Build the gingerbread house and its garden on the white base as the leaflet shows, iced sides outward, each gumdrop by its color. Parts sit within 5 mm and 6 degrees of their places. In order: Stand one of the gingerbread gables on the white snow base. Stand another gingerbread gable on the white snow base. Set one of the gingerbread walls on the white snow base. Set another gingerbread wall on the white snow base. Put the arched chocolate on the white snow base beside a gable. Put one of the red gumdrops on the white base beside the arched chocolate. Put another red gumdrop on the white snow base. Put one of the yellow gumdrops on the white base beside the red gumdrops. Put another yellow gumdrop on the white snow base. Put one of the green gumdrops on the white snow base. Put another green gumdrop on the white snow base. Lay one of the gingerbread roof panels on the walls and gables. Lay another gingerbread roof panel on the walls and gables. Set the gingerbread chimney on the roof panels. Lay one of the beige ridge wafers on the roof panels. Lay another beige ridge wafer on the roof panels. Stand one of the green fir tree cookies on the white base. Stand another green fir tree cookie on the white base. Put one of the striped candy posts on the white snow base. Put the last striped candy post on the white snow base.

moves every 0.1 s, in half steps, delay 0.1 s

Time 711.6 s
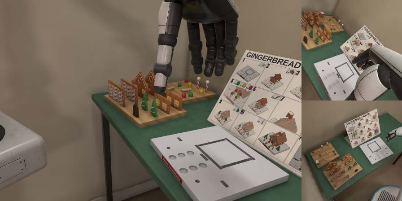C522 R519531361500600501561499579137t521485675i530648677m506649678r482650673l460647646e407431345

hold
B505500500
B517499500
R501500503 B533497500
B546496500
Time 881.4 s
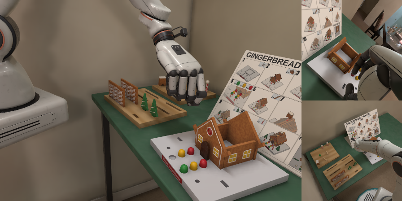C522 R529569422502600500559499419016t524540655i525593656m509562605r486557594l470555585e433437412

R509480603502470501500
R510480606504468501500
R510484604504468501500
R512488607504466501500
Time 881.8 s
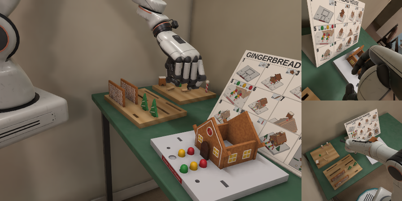C522 R531564444501600500576499435016t524540655i525593656m509562605r486557594l470555585e432438417

R510492606504466500500
R510492604503464499500
R512496607503462499500
R512500605503464499500
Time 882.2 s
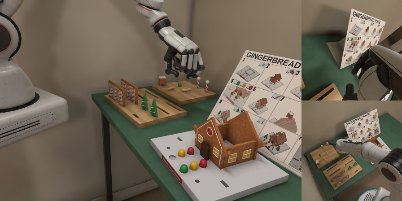C522 R533563465501600500589499454016t524540655i525593656m509562605r486557594l470555585e434440422

R510504606503464499500
R510508606504464500500
R512512605504464500500
R512516605503464499500
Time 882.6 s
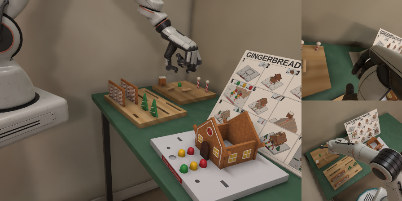C522 R536565491500600501598500483016t524540655i525593656m509562605r486557594l470555585e438445431

R510520604503464499500
R511524602503466499500
R512530599503466497500
R511536596503468497500
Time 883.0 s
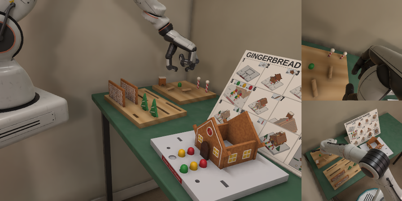C522 R538571514501600500600499509016t524540655i525593656m509562605r486557594l470555585e444454441

R510540593503472499500
R512544588503474499500
R511544574503478497500
R507542560505482498500
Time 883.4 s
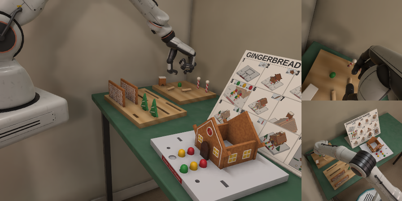C522 R540580533501600500596499528016t524540655i525593656m509562605r486557594l470555585e450466450

R507538545505490498500
R505536532503496499500
R504530518503498499500
R501524509
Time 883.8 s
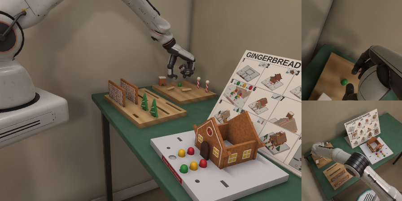C522 R542588540501600501594499533016t524540655i525593656m509562605r486557594l470555585e453474455

R499512502
hold
hold
hold
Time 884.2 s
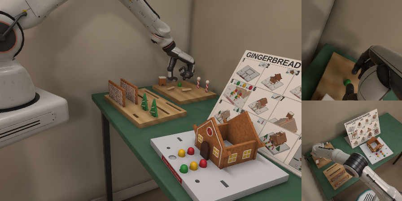C522 R542590541501600502594498533016t524540655i525593656m509562605r486557594l470555585e453474455

hold
hold
R501498496
hold
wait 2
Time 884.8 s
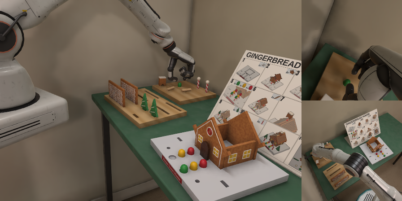C522 R542590541501600502594498533016t524540655i525593656m509562605r486557594l470555585e453474455

R499512497
R499524497
R500526496
R499518497
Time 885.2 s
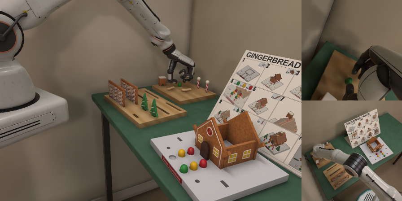C522 R542594540501600502594499533016t524540655i525593656m509562605r486557594l470555585e454476456

R499512497
R499508497
hold
hold
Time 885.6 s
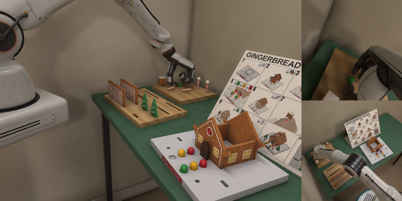C522 R542596540501600502594498533016t524540655i525593656m509562605r486557594l470555585e454477457

R498498499
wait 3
Rt500505500i500495500
hold
hold
Rt500502500i501495500
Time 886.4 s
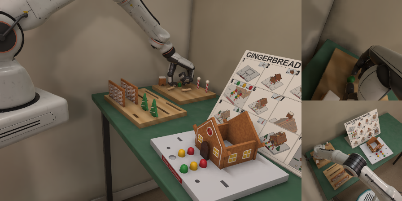C522 R542596540501600502594498533011t525544655i525590656m509562605r486557594l470555585e454477457

hold
Rt500502500i501495500
Rt500503500i500495500
Rt500503500i500495500
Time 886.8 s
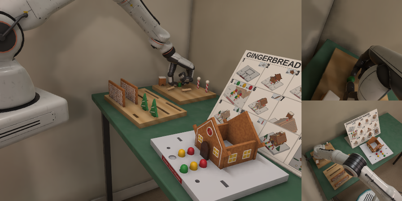C522 R542596540501600502594498533006t525547655i526585657m509562605r486557594l470555585e454477457

Rt500500499i500499499r500500499
Rm500500497r500501497l500501498
Rm500500496r500500496l501501497
Rt500503499i500497499m500500495r500500496l501501496
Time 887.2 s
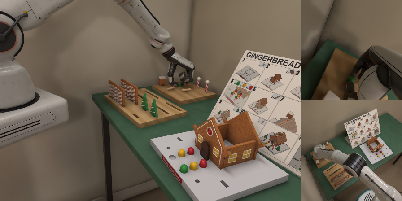C522 R542596540501600502594498533006t524546654i526584656m509562604r486557592l469556583e454477457

Rr500501497
Ri500498500m500500498l500500498
Rr500501498
R499490497m500500499
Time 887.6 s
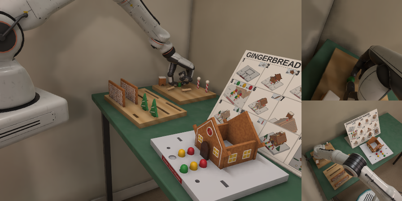C522 R542596540501600502594498533005t524547654i525583657m509562600r486558589l470556580e454477457

R500474496
R496462482
R493458457
R488460429500504500500
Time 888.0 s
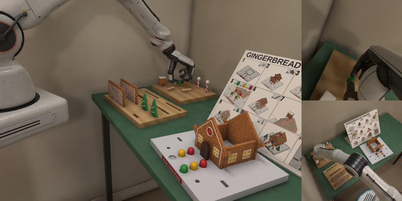C522 R542592539501600502594498533005t524547654i525583657m509562599r486558588l470556580e453474455

R485468409500514500500
R483478398499522502500
R482484393497528501500
R482488393497534501500
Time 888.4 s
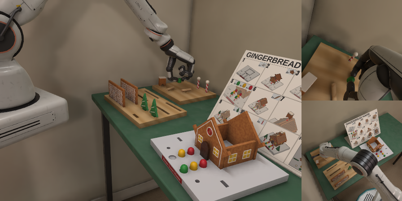C522 R538584518502600503598497521005t524547654i525583657m509562599r486558588l470556580e447458443

R480492392497538501500
R482494393497540501500
R483494391497542501500
R482494393497544501500
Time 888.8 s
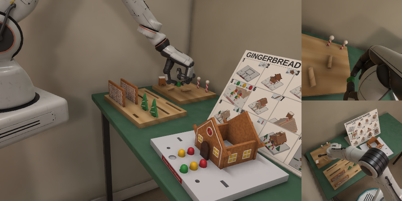C522 R535583498503600502600498497005t524547654i525583657m509562599r486558588l470556580e444452437

R480496392497546501500
R483498391496548500500
R483498391496548500500
R483500391497550501500
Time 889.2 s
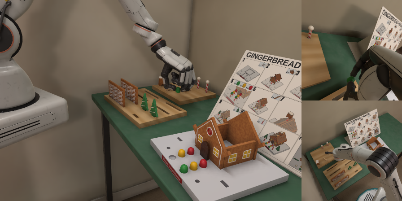C522 R531582471503600501591498459005t524547654i525583657m509562599r486558588l470556580e441446430

R482500393497550501500
R482500393497550501500
R482500393497552501500
R483502391497552501500
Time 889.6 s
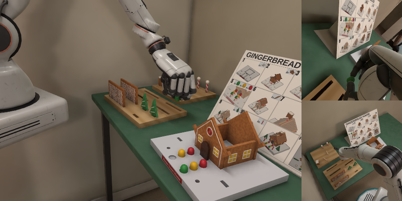C522 R528582451503600501574498432005t524547654i525583657m509562599r486558588l470556580e440444426

R482502393497550501500
R482502393497550501500
R483504391497550501500
R483506391499548502500
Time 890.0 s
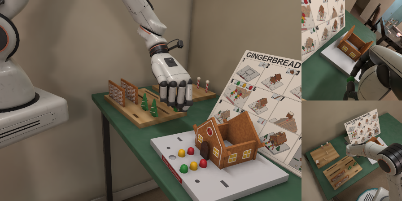C522 R524583425503600500539499408005t524547654i525583657m509562599r486558588l470556580e443443419

R482506393499546502500
R483508396497544501500
R483512398497542501500
R485516407497536501500
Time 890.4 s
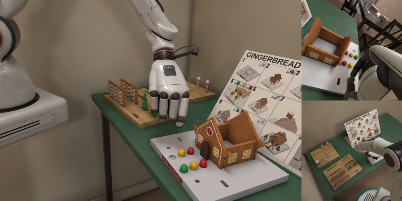C522 R521584404502600500510500400005t524547654i525583657m509562599r486558588l470556580e446444413

R488518419497528501500
R490524436497518501500
R491530454497510501500
R495530473
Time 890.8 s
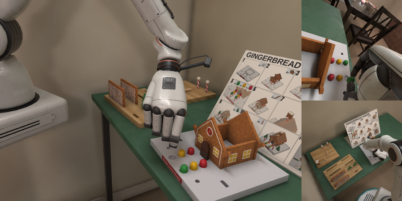C522 R518589387501600500489500401005t524547654i525583657m509562599r486558588l470556580e451446407

R498526489498500499500
R498516499
R497508501
hold
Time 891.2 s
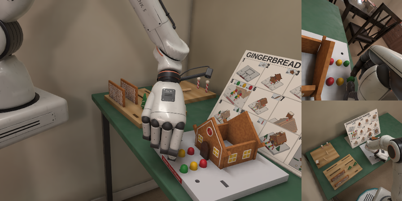C522 R518594383500600499487499401005t524547654i525583657m509562599r486558588l470556580e455449407

hold
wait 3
R499498502
hold
hold
